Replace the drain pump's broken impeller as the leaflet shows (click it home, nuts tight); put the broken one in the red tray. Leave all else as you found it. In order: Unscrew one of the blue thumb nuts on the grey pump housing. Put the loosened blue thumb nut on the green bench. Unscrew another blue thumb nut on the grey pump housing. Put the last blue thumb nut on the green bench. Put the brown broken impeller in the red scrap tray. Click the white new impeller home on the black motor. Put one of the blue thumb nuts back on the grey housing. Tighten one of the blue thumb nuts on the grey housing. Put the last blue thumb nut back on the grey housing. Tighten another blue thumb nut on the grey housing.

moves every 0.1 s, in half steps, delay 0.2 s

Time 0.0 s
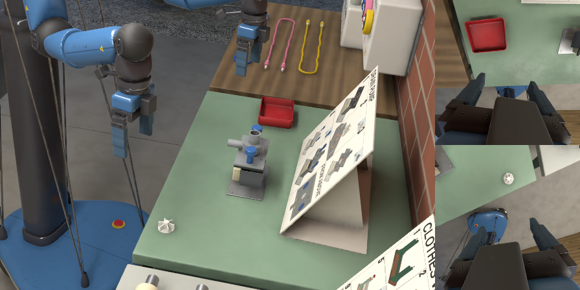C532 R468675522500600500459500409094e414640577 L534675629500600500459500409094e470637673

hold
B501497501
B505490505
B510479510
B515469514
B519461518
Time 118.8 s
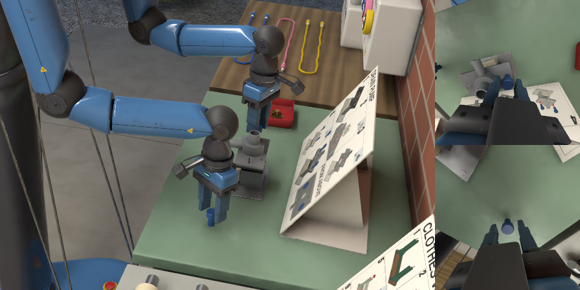C532 R513712512500600500565500424044e434641511 L538689570500600501560500580033e467639604

L500498500500596500500
R498498499500500500463 L500500500500612500500
L499500502500616500500
L499500502500618500500
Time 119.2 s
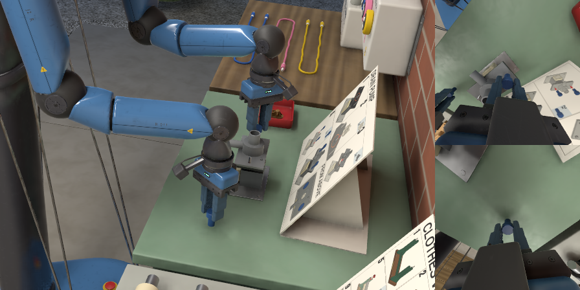C532 R513712512500600500565500424025e434641511 L539689570500600501592500540025e467639604

R499498502500498500500 L500500500500618500500
R499482502500492500500 L500500500500616500500
R500462500500482500500 L500500500500616500500
R500444500499456502500 L500500500500616500500
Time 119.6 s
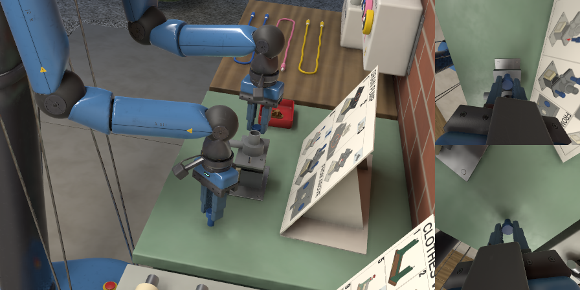C532 R513711512500600500567500425024e433641511 L539689570500600500588500452024e467639604

R500432500499428502500 L499500502500616500500
R502432501500416500500 L499500502500618500500
R500440500500418500500 L499500502500618500500
R500454500499436502500 L500500500500616500500
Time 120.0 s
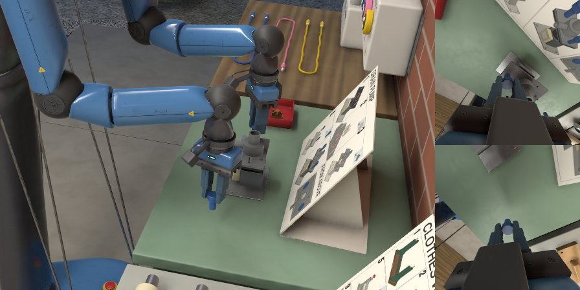C532 R513698512500600500591500458024e433641511 L539689570501600500518500402024e467640604

R500468500499456502500 L500500500500616500500
R500484500500476500500 L499500502500616500500
R500496500 L499500502500616500500
L499500502502616501500
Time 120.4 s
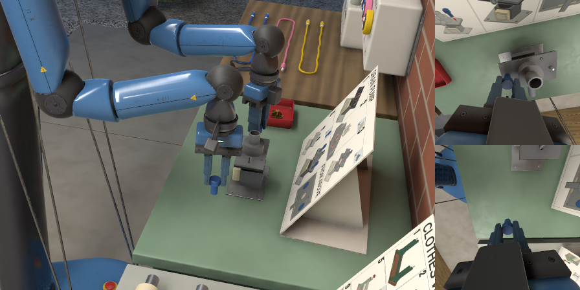C532 R513689512500600500600500501024e434641511 L539689570500600499434500425024e467639604

L499500502502618501500
L499500502500618500500
L499500502500616500500
L499500502500616500500
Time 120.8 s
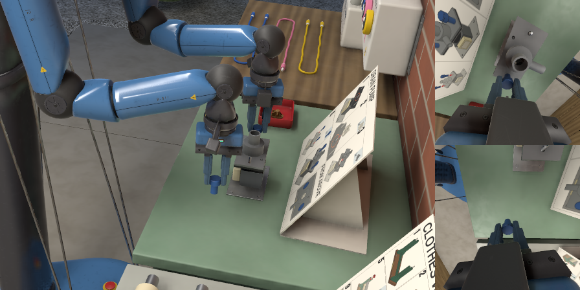C532 R513689512500600500600500502024e433641511 L539689570500600500400500494024e467639604

L499500502500616500500
L499500502500618500500
L499500502500616500500
L499500502500616500500
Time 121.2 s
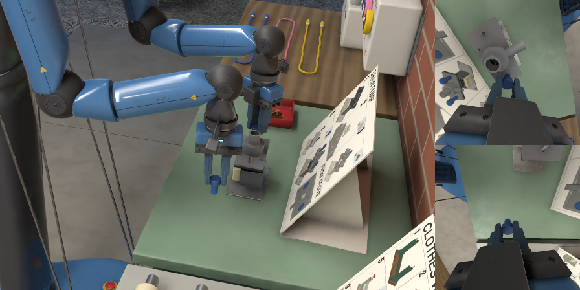C532 R513689512500600500600500502024e433641511 L539689570500600500442500581024e467639604

L499500502500608500500
L499500502500568500500
hold
hold
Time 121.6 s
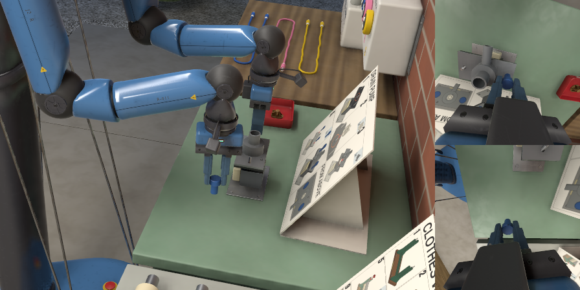C532 R513689512500600500600500502024e433641511 L539689570500600500520500598024e467639604

hold
L499500502500496500510
L499500502500484500509
L499502502500444500500
L500500500500404500500
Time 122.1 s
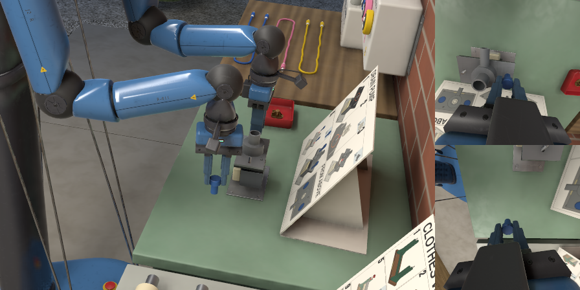C532 R513689512500600500600500502024e433641511 L539689570500600500523500597024e467639604

L500498500500386500500
L500498500500384500500
L498500499500384500500
L498500499500382500500
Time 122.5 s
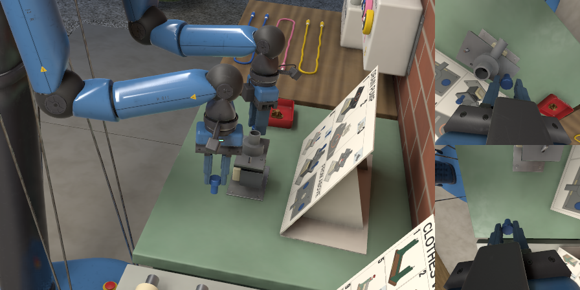C532 R513689512500600500600500502024e434641511 L538689570500600500462500592033e467639604

L500500500500382500500
L500500500500384500500
L500500500500384500500
L500498500500384500500
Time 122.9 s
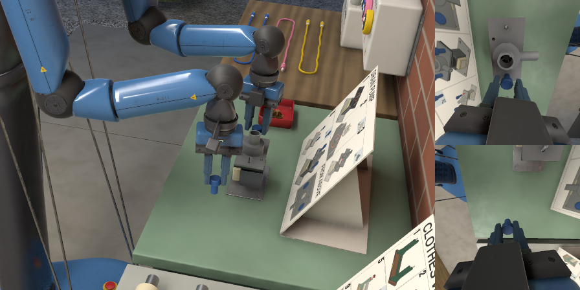C532 R513689512500600500600500502024e433641511 L538689570500600500404500527033e467639604

L500498500500384500500
L500500500500384500500
L500500500500384500500
L500500500500384500500
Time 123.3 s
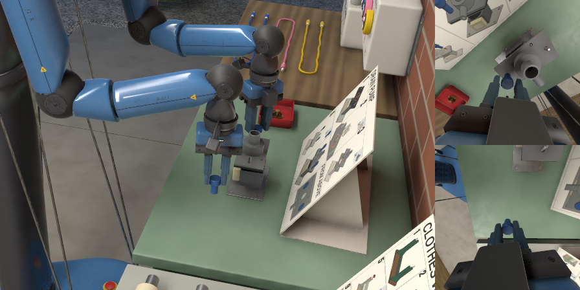C532 R513689512500600500600500502024e433641511 L538689570500600500419500442033e467640604

L500500500500384500500
L500500500500382500500
L500498500500382500500
L500498500500384500500
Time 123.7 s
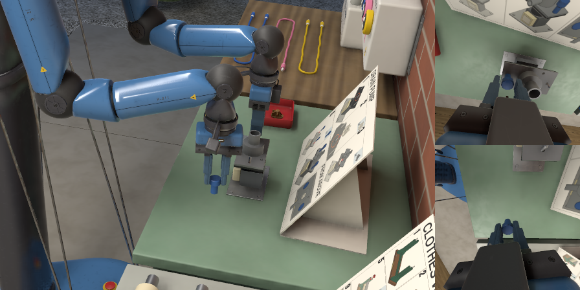C532 R513689512500600500600500502024e433641511 L539689570500600500495500400033e467640604

L500500500500384500500
L498500499500384500500
L500498500498384499500
L500498500500384500500
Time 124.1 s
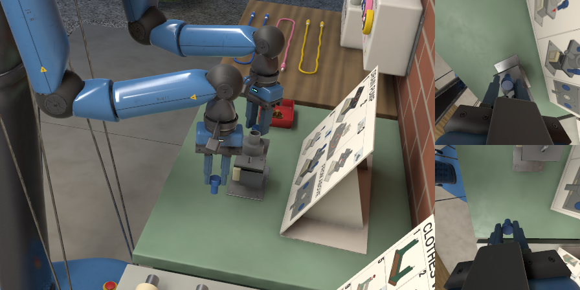C532 R513689512500600500600500502024e433641511 L539689570500600500575500434033e467639604

L499500502500382500500
L500500500501382498500
L500500500500384500500
L498500499500392500500
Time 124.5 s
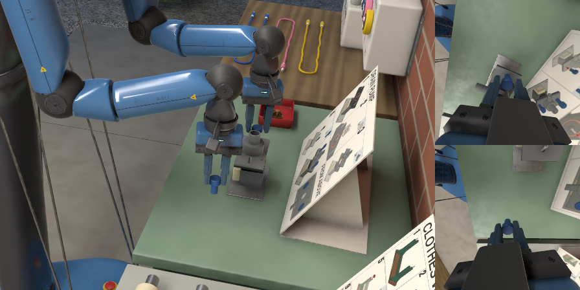C532 R513689512500600500600500502024e433641511 L539689570500600500598500518033e467639604

L500500500500434500500
L500500500500478500500
hold
hold
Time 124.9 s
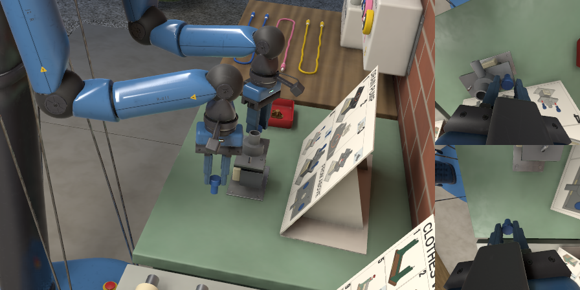C532 R513689512500600500600500502024e433641511 L538689570500600500561500579033e467639604

L499498502500504500481
L499498502500516500500
L500500500500556500500
L500500500500596500500
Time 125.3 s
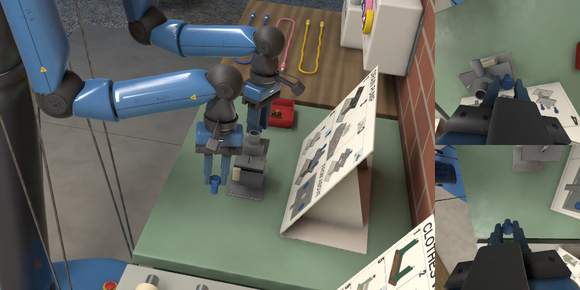C532 R513689512500600500600500502024e433641511 L539689570500600500561500580033e467639604

L500500500500612500500
L500498500500616500500
L498498499500618500500
L498498499500618500500
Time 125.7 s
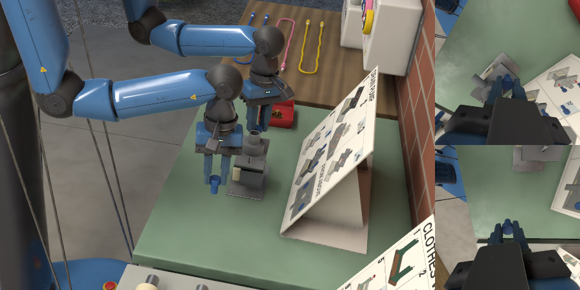C532 R513689512500600500600500502024e433641511 L539689570500600500596500529025e467639604

L498496499500616500500
L498496499500616500500
L498496499500618500500
L497496501500616500500
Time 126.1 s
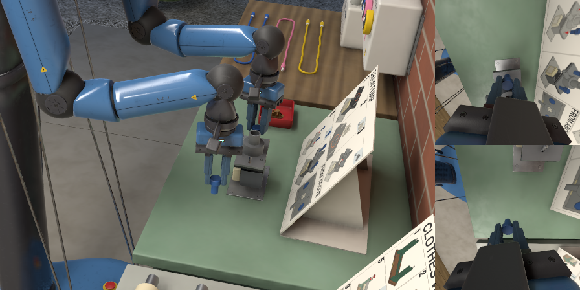C532 R513689512500600500600500502024e434641511 L539689570500600500582500443025e467640604

L497496501500616500500
L497496501500618500500
L497496501500618500500
L497496501500616500500
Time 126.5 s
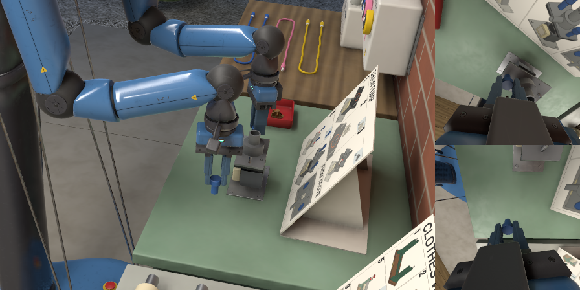C532 R513689512500600500600500502024e433641511 L539689570501600500507500400025e466640604

L497496501500616500500
L497496501500620500500
L497496501502620501500
L500498500502620501500
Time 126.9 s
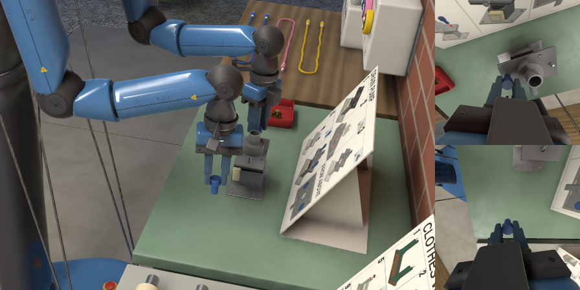C532 R513689512500600500600500502024e433641511 L539689570500600499427500432025e466640604

L498500499500620500500
L498502499500620500500
L497502501500620500500
L497502501500618500500
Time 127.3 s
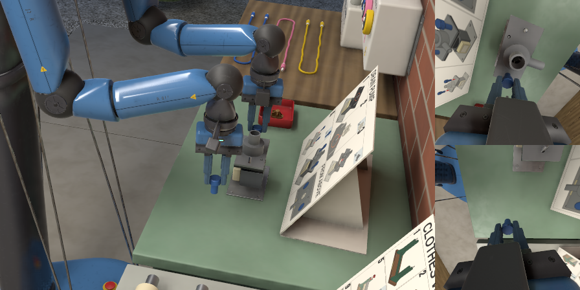C532 R513689512500600500600500502024e433641511 L539689570500600500401500515024e467639604

L499504502502618501500
L499504502502618501500
L497506501499620502500
L497506501499612502500
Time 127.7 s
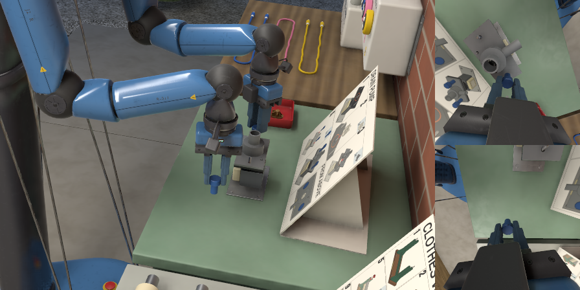C532 R513689512500600500600500502024e433641511 L539688570500600500450500587024e467639604

L499506502500568500500
L500506500500524500500
hold
hold
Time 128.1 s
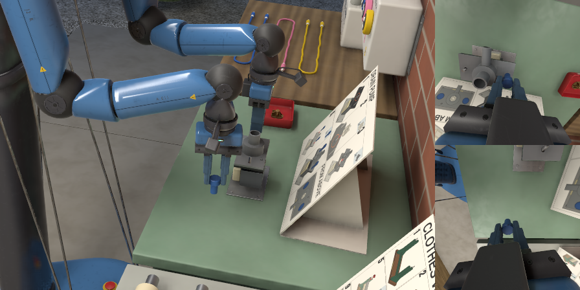C532 R513689512500600500600500502024e433641511 L538688570500600500521500598024e467639604

L500506500500502500517
hold
hold
hold
hold
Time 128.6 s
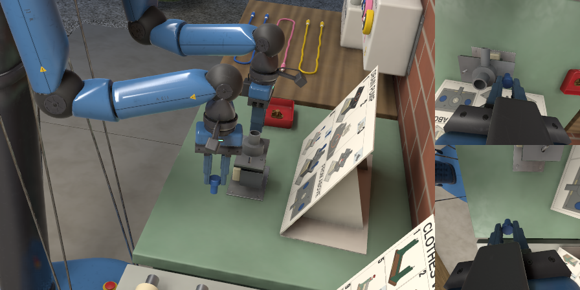C532 R513689512500600500600500502024e433641511 L538688570500600500524500597023e467639604

hold
L499496502
L499480502
R501498503500498500500 L499462502500498500500
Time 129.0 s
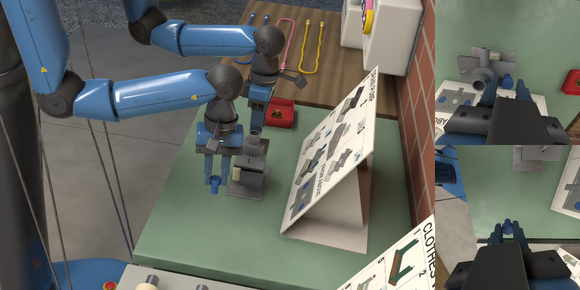C532 R513689512500600500600500502024e433641511 L539689570500600500524500597040e467639604

R505496510500486500500 L500454504500488500500
R514494520500470500500 L498458511500476500500
R523490535500450500500 L495474523502454501500
R532484548500434500500 L492492535502430501500
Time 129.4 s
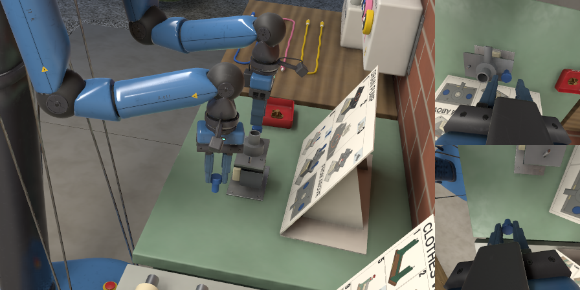C532 R514688514500600500600500510024e434641511 L538681571500600500518500598040e467639604

R535482554500422500500 L493502542500414500500
R537480558502416501500 L490504548500406500500
R539480559502416501500 L490506548500404500500
R539480559500414500500 L490506548500402500500
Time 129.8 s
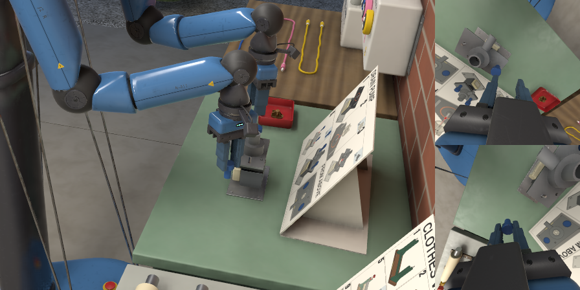C532 R521685524500600500581500559024e441639514 L537679579500600500462500593040e465640606

R537482558501416498500 L491504546500400500500
R535482554501422498500 L491504546502402501500
R529488544500436500500 L490504548502402501500
R522496532500452500500 L490504548500402500500
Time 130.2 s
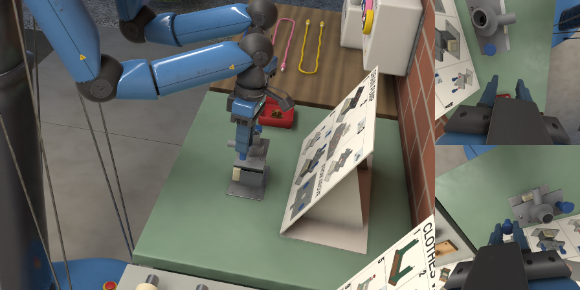C532 R529681537500600500528500596024e451635519 L535680589500600499409500541040e461641610

R514512520501468498500 L490504548500402500500
R505522510501484498500 L490502548500402500500
R502518504500494500500 L489504545502402501500
L489504545502402501500
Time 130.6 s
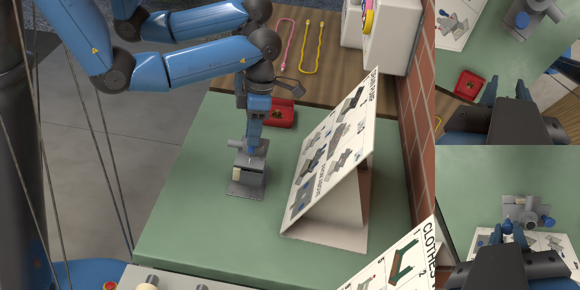C532 R534682544500600500496500600024e457632522 L532681600500600499406500467040e456642612

L491504546500406500500
L491504541500412500500
L493502534502432501500
L495502523502454501500
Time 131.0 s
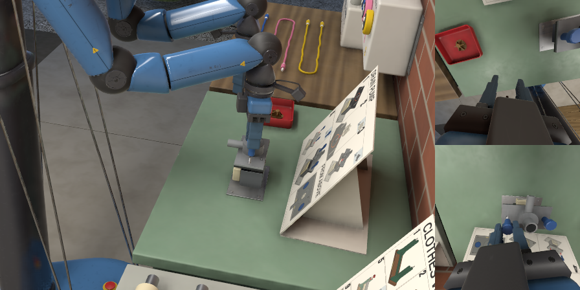C532 R534684544500600500494500600024e457632523 L530682610500600499453499412040e453642614

L498502511500476500500
L499500502
hold
hold
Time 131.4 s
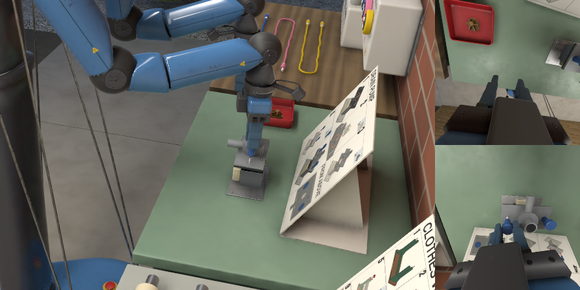C532 R534684544500600499494501600024e457632523 L529683614500600499481499402040e452643614

R497504501
R497508501
R497512501
R498512499
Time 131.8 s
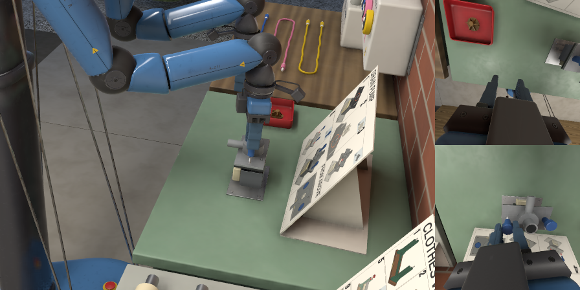C532 R534684544500600499494501600024e457632523 L529683614500600499481499402040e452643614

R500508500
hold
R500500500
hold
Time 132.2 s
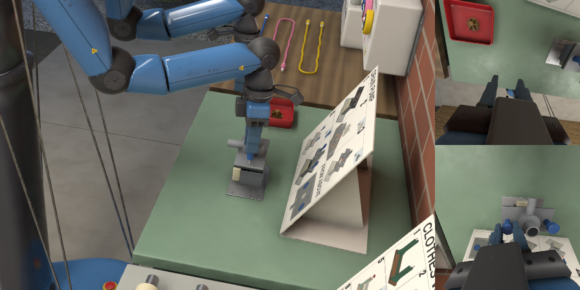C532 R533687544500600499494501600024e457632523 L529683614500600499481499402040e452643614

hold
hold
hold
R498498499
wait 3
R500506500500504500500
R500512500500514500500
R500510500500554500500
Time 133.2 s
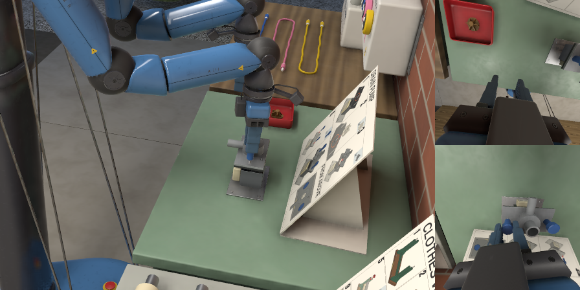C532 R533687544500600499495501600024e456632522 L529683614500600499481499402040e452643614

R500504500500596500500
R498500499500612500500
R498500499500616500500
R498500499500616500500
